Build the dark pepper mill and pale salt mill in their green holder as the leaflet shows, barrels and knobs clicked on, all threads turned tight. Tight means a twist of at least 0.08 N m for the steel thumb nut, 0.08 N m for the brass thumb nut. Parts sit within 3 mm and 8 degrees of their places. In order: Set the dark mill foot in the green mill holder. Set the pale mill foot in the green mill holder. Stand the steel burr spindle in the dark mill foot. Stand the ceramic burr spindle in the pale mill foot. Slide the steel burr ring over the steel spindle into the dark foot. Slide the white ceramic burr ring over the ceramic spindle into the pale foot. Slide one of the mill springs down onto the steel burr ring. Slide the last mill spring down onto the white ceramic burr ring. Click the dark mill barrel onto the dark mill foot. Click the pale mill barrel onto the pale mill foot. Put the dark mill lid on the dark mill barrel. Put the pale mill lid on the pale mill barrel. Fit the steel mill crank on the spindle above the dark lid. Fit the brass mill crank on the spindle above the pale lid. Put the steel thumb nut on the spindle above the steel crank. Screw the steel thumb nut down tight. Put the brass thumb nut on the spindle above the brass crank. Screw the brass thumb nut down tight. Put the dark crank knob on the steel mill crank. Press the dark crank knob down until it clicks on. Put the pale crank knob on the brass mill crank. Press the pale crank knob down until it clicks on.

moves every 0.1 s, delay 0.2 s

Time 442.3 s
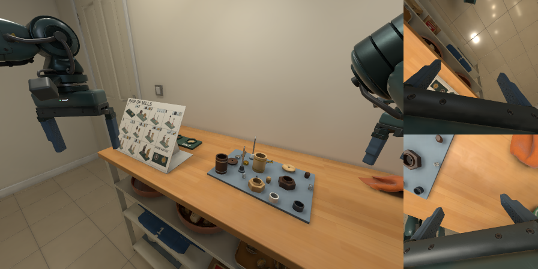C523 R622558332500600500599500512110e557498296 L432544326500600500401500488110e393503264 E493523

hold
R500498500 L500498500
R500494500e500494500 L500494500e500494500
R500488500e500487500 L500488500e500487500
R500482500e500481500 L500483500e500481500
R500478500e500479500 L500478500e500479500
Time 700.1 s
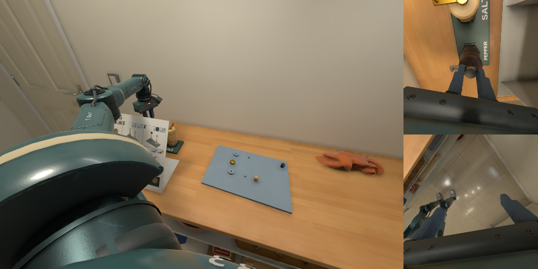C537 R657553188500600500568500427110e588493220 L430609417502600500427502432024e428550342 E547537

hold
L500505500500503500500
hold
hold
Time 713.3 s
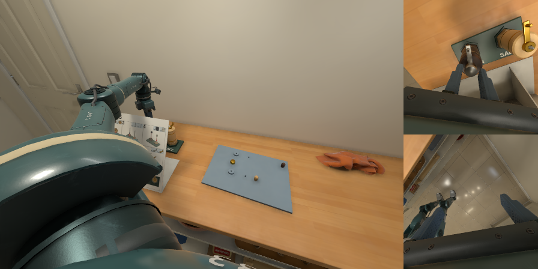C537 R657552188500600500568500427110e588492219 L430608417501600500569499428031e428549342 E547537

L500499500500457501500
L500498500500458501500
L500498500500461500500
L500499500500475500500
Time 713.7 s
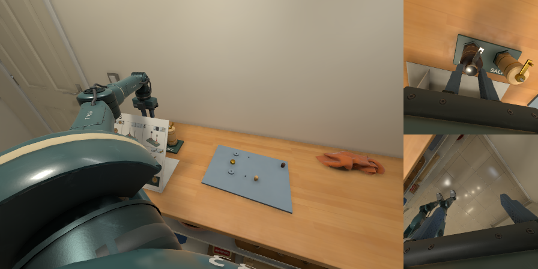C537 R657552188500600500568500427110e588492219 L430607417501600500598499482031e428549342 E547537

L500500500500490500500
hold
hold
L500500500500500500492
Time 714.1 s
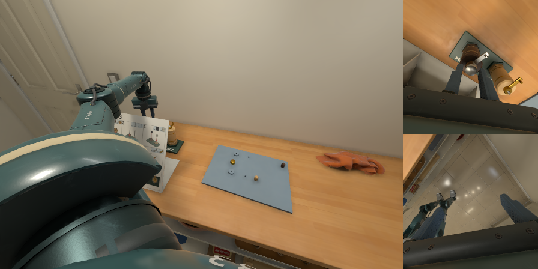C537 R657552188500600500568500427110e588492219 L430607417501600500599499512031e428549342 E547537

hold
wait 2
L500501500
L500503500
L499505500
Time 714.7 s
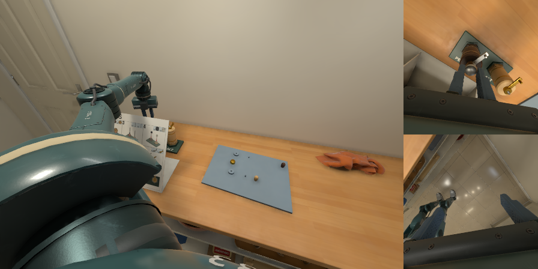C537 R657552188500600500568500427110e588492219 L430607417501600500599499512023e428549342 E547537

L499505500
hold
hold
L499504500500500500495
hold
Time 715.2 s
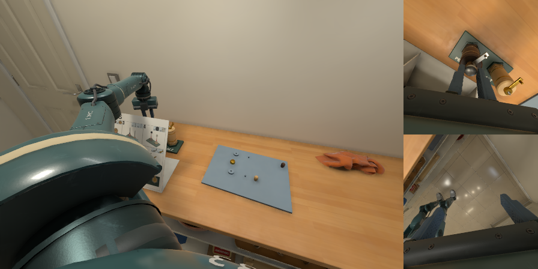C537 R657552188500600500568500427110e588493220 L430607417502600500599498512024e428549342 E547537

hold
L500507501
L500510501
hold
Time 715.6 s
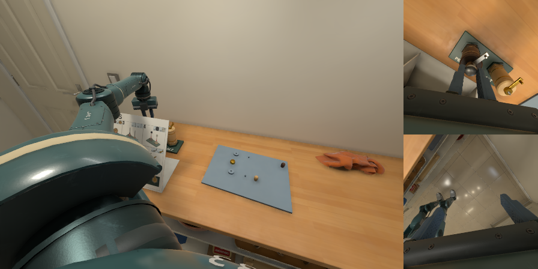C537 R657552188500600500568500427110e588493220 L430607417502600500599498512023e428549342 E547537

L499510500
hold
hold
L499517502499501501490
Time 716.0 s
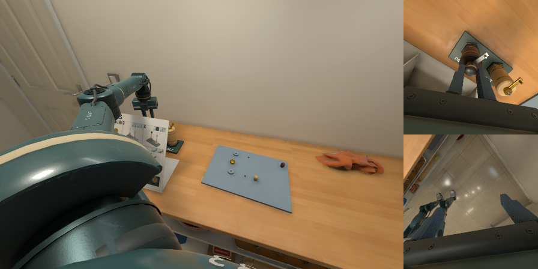C537 R657553188500600500568500427110e588493220 L430608418502600501599498512023e428549343 E547537

L499522503499504501500
L499523503499520501500
L498523503498538501500
L498523503498547501500
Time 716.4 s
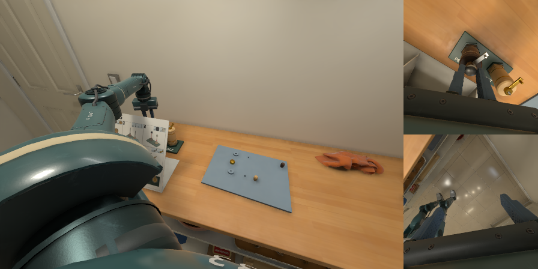C537 R656553189500600501568500427110e588493221 L430608419502600502600498508023e428550344 E547537

L499523502498549501500
L499523502498550501500
L498523502498550501500
L498523502498550501500
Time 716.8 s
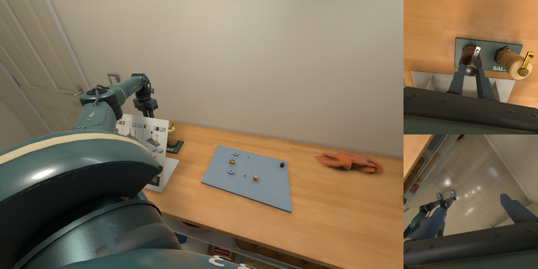C537 R656553189500600501568500427110e588493221 L430608419502600502588499453023e429550344 E547537

L498523502499550501500
L498523502499549501500
L498523503499549502500
L499522503499550502500
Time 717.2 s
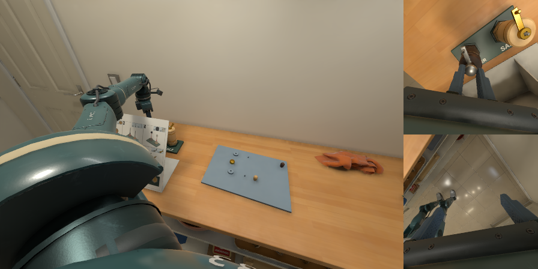C537 R656553189500600501568500427110e588493221 L430608419503600502527501404023e428550344 E547537

L499523503499547502500
L498523503498531501500
L498523503498513501500
hold
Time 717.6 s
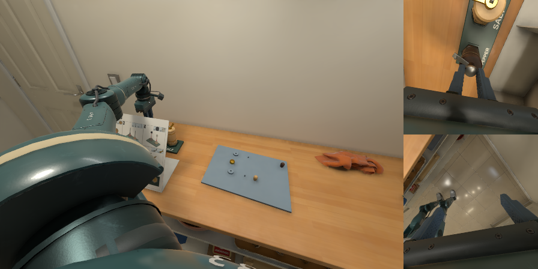C537 R656553189500600501568500427110e588493221 L430608419503600501469502405023e428550344 E547537

hold
L498517502499502501506
L498511501
L498508500
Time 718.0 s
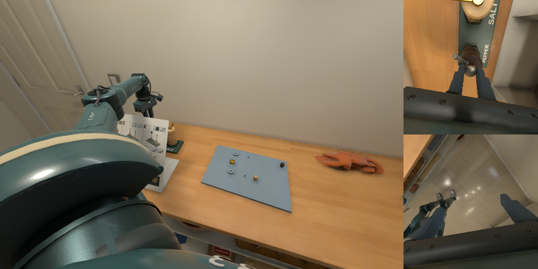C537 R656553189500600501568500427110e588493221 L430608419503600501459502409023e429550345 E547537

L499505500499497500500
L499505500499479500500
L499505500499460501500
L499505500499451501500
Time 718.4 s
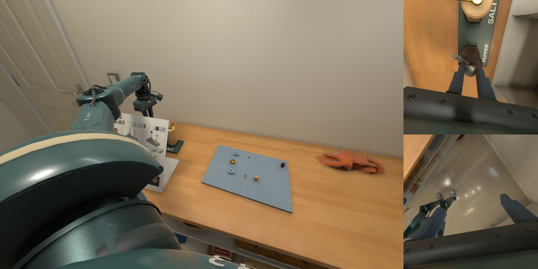C537 R656552188500600500568500427110e588492220 L430607417502600500460501409023e428550342 E547537

L499505500499449501500
L499505500500448500500e499497501
L499505500500454500500
L499505500500487500500
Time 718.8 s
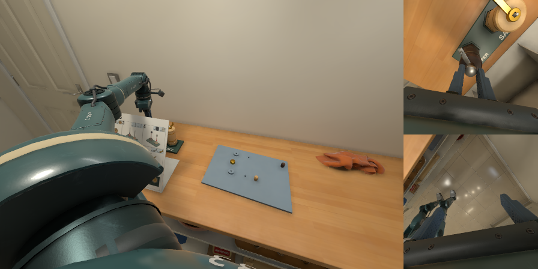C537 R657552188500600500568500427110e588492220 L430608417502600500531500405023e428549342 E547537

L499505500499519501500
L500505500499522501500
hold
L499505500500502500500
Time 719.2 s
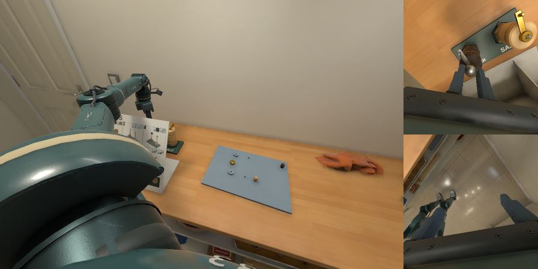C537 R657554188500600500568500427110e588493220 L430609417502600500540500408023e428550342 E547537

L499505500500501500490
L499503500
L499501501
L499503501499500500504
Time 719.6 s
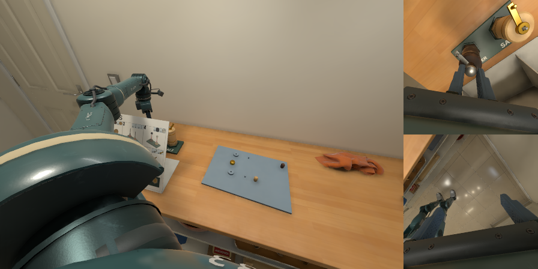C537 R657553188500600500568500427110e589493220 L430609417502600501536500407023e428550342 E547537

hold
hold
hold
L500501500500500500497
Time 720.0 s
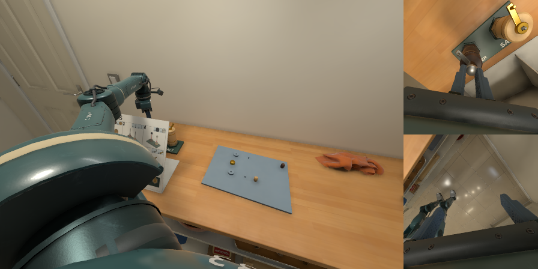C537 R657553188500600500568500427110e589493220 L430608417502600500536499407023e428550342 E547537

L500501500
L500501500500500500496
hold
L499503500500500500503
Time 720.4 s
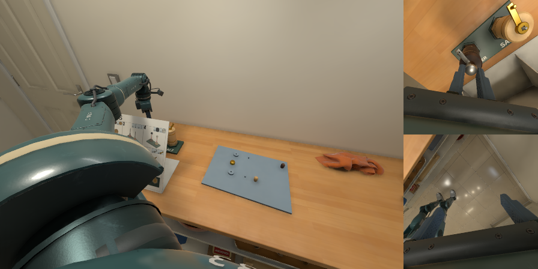C537 R657553188500600500568500427110e589493220 L430608417502600500536499407021e428550342 E547537

hold
hold
L500500500
hold
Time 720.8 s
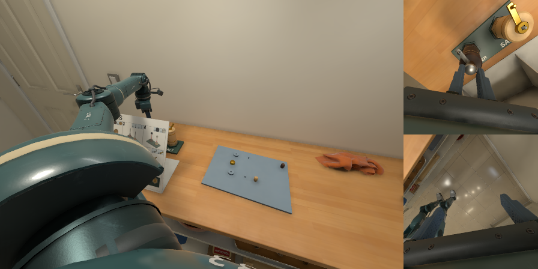C537 R657553188500600500568500427110e589493220 L430608417502600501536500407023e427550342 E547537

hold
hold
hold
L500501501500500500513
hold
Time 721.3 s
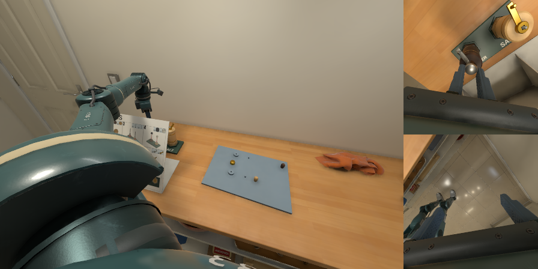C537 R657553188500600500568500427110e589493220 L430608417502600500536500407023e427550342 E547537

L500500500
hold
L500498500
L500492500
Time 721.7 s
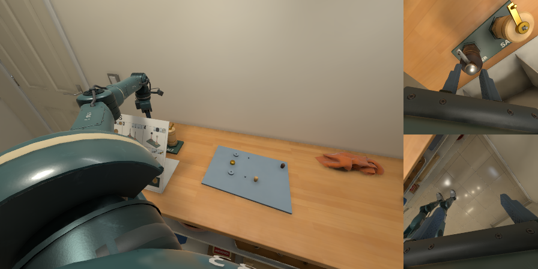C537 R657553188500600500568500427110e589493219 L430608417502600500536500407036e428550342 E547537

L501483500
L500469500
L502457500
L506450498
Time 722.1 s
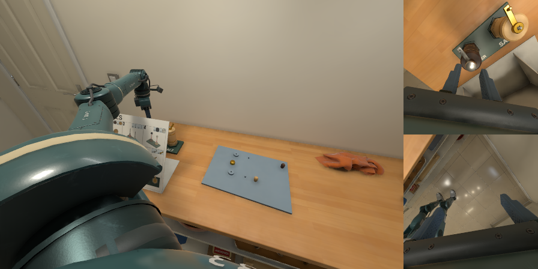C537 R657553188500600500568500427110e589493219 L430601417502600500536500407036e427548342 E547537

L513450495
L523456491500499501500
L533464487500498501500
L542476483
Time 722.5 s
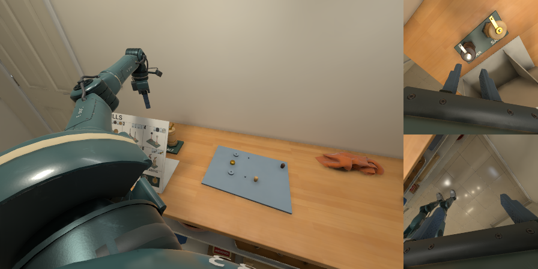C537 R657553188500600500568500427110e589493220 L435580415502600501536500407036e428543342 E547537

L548487481500498500500
L550496479
L550500479499498499500
L551501479499498499500
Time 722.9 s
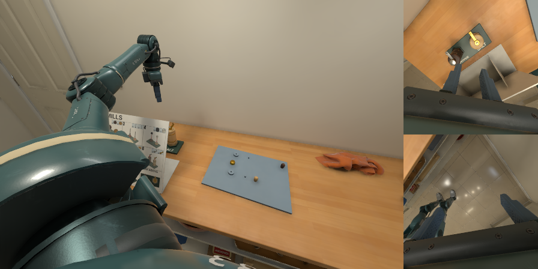C537 R657553188500600500568500427110e589493220 L452573408501600501539501408036e426542341 E547537

L552501479
L551500479500498499500
L550500479
Re500500500 L551500479499498499500e519497508
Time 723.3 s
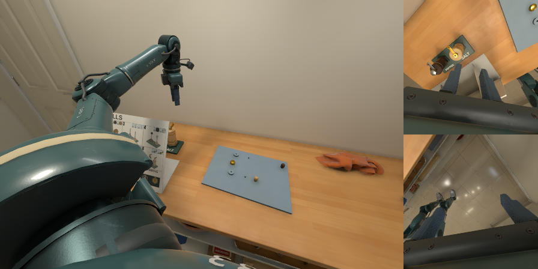C537 R657553188500600500568500427110e589493220 L475573398501600501541500409036e430544343 E547537

L551501479499498500500
L551500479500498500500
L550502479
L549504480500499499500
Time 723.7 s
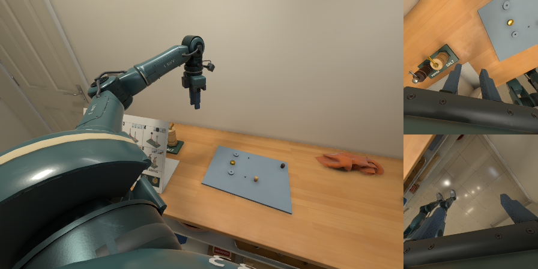C537 R657553188500600500568500427110e589493220 L494573390501600500544500410036e436543346 E547537

L548511481500498499500
L543523482
L535535485500499500500
L523544490
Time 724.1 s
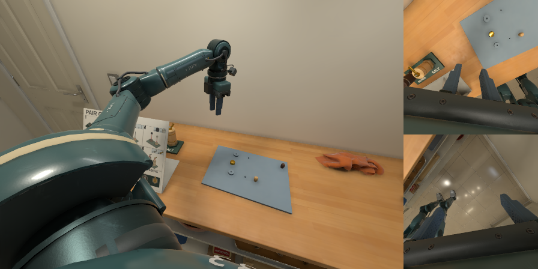C537 R657553188500600500568500427110e589493220 L515576381501600501546500411036e448544349 E547537

L513549494
L505550498
L501545499
L499533500
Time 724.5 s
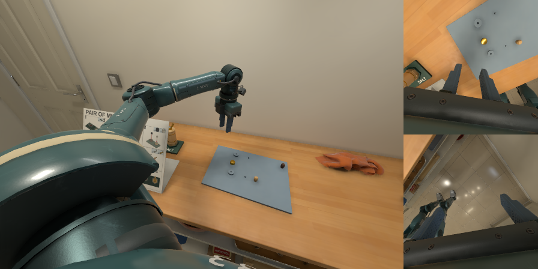C537 R657553188500600500568500427110e589493220 L524595377501600501546500411036e454550350 E547537

L500520500
L500509501
hold
L499500500
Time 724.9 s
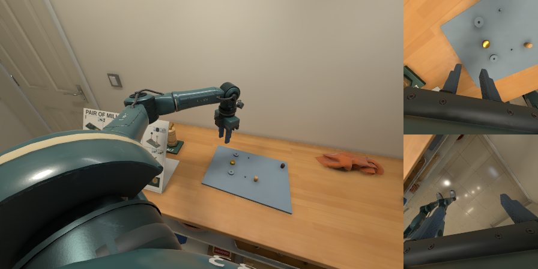C537 R657553188500600500568500427110e589493219 L524607377501600501546500411036e453555349 E547537

hold
L500500500 B501499500
B503493501
B508485502
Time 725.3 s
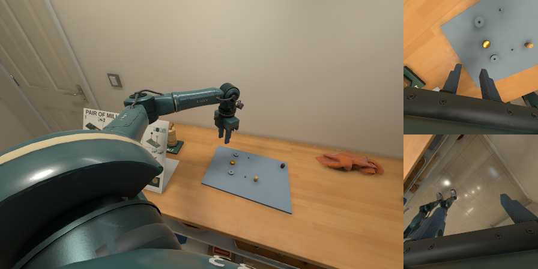C537 R657553188500600500568500427110e589493220 L524608378501600501546500411036e453555349 E547537

B512477502
B514474502
B512475503
B509481503
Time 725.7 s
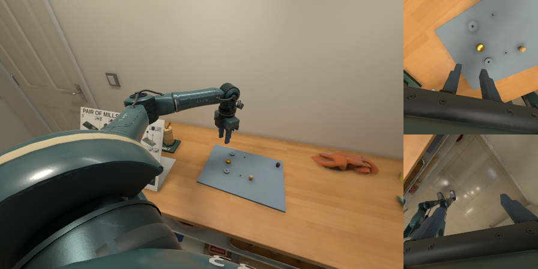C537 R657553188500600500568500427110e587493220 L524608378501600501546500411036e452555350 E547537

B505490501
hold
hold
hold
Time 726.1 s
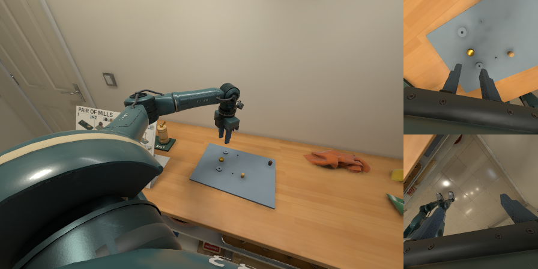C537 R656554188500600500568500427110e588493220 L524607378501600501546500411036e453555349 E547537

hold
hold
hold
hold
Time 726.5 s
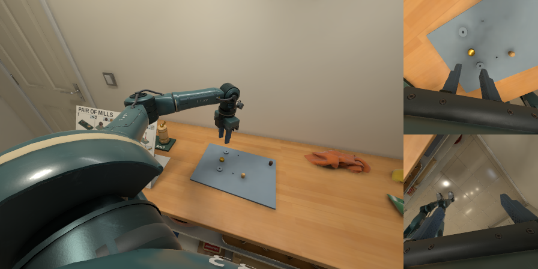C537 R657553188500600500568500427110e589493220 L524607378501600501546500411036e453555349 E547537

L500507500
L500515500
L501527500
L501536500
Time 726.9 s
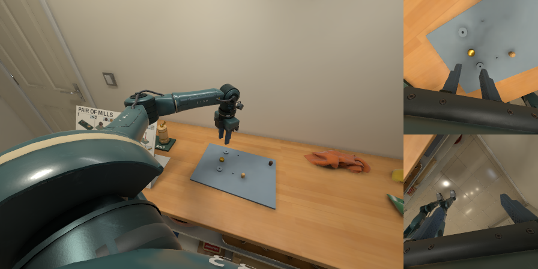C537 R657553188500600500568500427110e589493220 L524609378501600501546500411036e453556349 E547537

L500542500
L500542500
L500540499
L500536499
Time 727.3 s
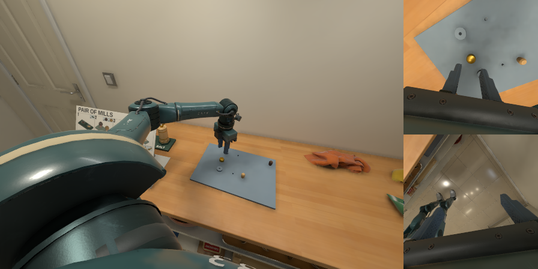C537 R657553188500600500568500427110e589493219 L524627378501600500546500411036e455562348 E547537

L500527500
L500518500
L500510500
L500505500
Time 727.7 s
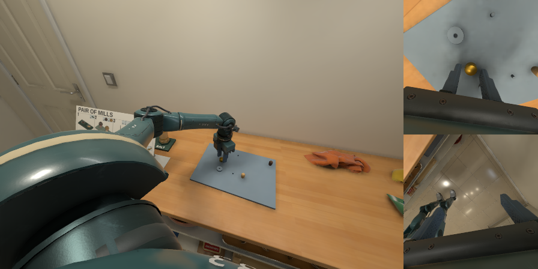C537 R657553188500600500568500427110e589493219 L524638378501600501547500412036e457566347 E547537

hold
hold
L500500500500500500481
hold
hold
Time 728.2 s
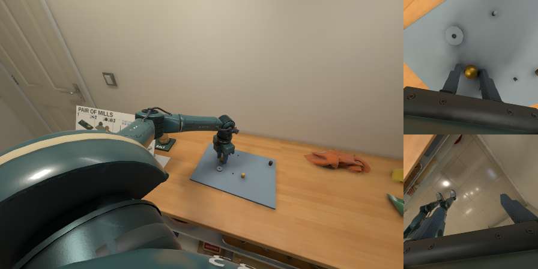C537 R657553188500600500568500427110e589493220 L524641378501600501547500412036e457567347 E547537

hold
hold
hold
L500491500499500500492
L498481501
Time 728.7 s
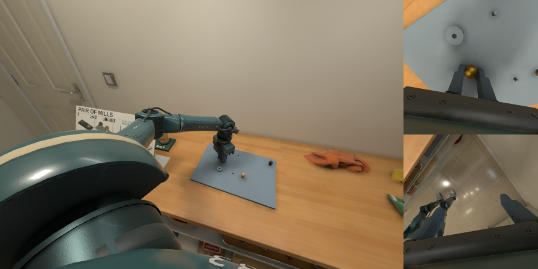C537 R657553188500600500568500427110e589493220 L524641378501600501547500412024e457567347 E547537

L491469505500497499500
L481462509500494500500
L467465514500491500500
L456473518500488500500
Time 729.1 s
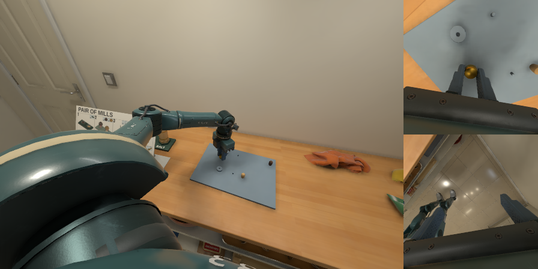C537 R657553188500600500568500427110e589493219 L523633378502600500548499412024e454564347 E547537

L451480520500486500500
L450483521499485500500
L450484521499485500500
L449483522500486501500
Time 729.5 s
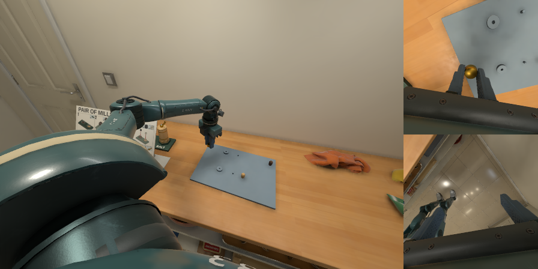C537 R657553188500600500568500427110e589493219 L506621385502600501562499421024e441558346 E547537

L449483522500486501500
L449483522500486500500
L449484521500486500500
L449484521501485501500
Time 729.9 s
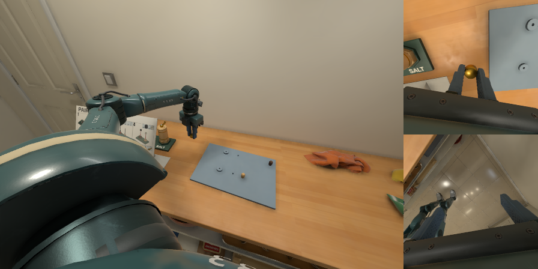C537 R657553188500600500568500427110e589493219 L485614395502600500577499436024e430553342 E547537

L449483522501485501500
L450484522500486501500
L452486521500487500500
L456490518500488500500
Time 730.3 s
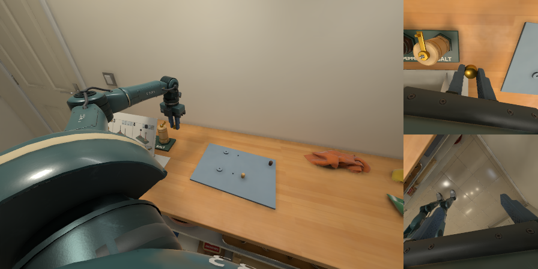C537 R657553188500600500568500427110e589493220 L460606405501600501590499456024e423550339 E547537

L469500512500491501500
L485510506500495501500
L496510502
hold
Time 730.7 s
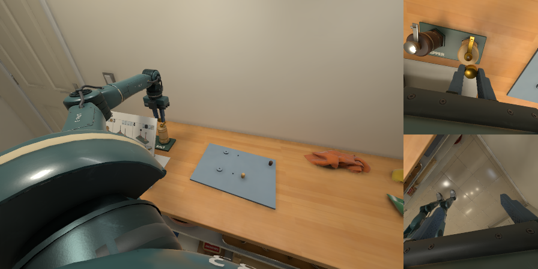C537 R657553188500600500568500427110e589493220 L445603411502600500595499470024e423549339 E547537

hold
L500500500
L500501501
L502503505
L503505508
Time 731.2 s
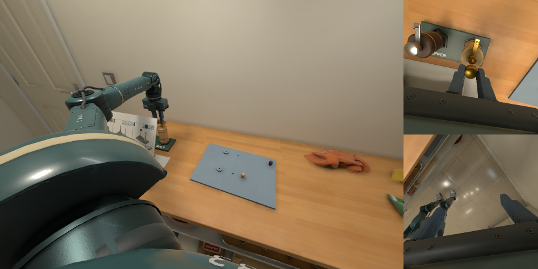C537 R657553188500600500568500427110e589493220 L444606412501600501596499471024e423550339 E547537

L502505507
L501503503501500500500
L500503501
L499505500
